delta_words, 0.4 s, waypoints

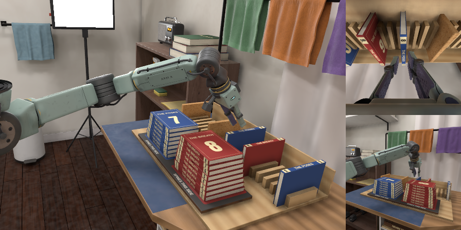R 240 357 894, 52 81 25, -42 -1 91, 23. Base. Camera 526, 2 36 93, 100 -5 0

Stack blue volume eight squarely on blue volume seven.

R right 30 down 46 away 15 ccw 1 B500500500
